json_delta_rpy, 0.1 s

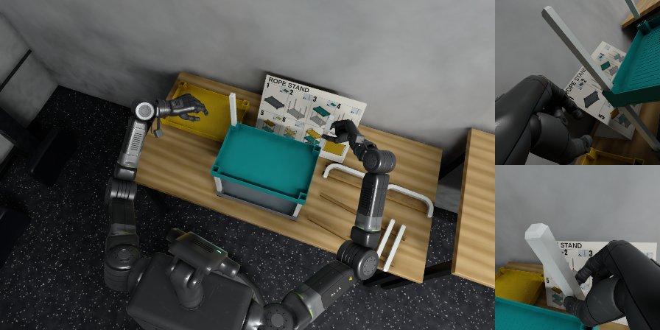R 693 -207 398, 1 78 -62, 100 2 4, 4, tips 16 33 124, 16 59 125, 7 45 63, -10 43 56, -22 42 51. L 661 251 305, 32 -39 -86, -52 69 -51, 12, tips 15 -28 124, 15 -66 125, 6 -44 74, -10 -40 66, -22 -39 60. Base. Camera 51 -157 1437, 39 14 -91, 34 -94 0

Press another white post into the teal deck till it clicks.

{"right": {"position": {"x": 0.3, "y": 0.8, "z": -1.3}, "rotation": {"roll": 0.6, "pitch": 0.2, "yaw": 0.2}, "grip": 0.00}, "left": {"grip": 0.12}}
